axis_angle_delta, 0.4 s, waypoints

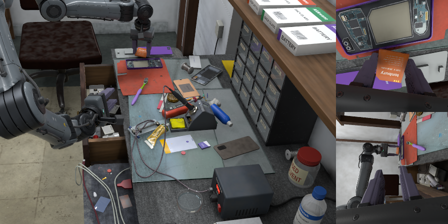R 343 -100 135, 48 87 -12, 17 -23 -96, 30. L 516 372 31, 1 8 -100, -92 39 2, 51. Base. Camera 273 -1177 902, 19 77 -61, 98 -19 7

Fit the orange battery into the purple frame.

right position: 0.0 0.0 0.0; rotation: 0.86 -0.50 -0.13 0.5
left position: -1.1 -3.3 0.7; rotation: -0.05 0.05 -1.00 35.7; gripper: 4.7
base: 0.0 0.0 0.0
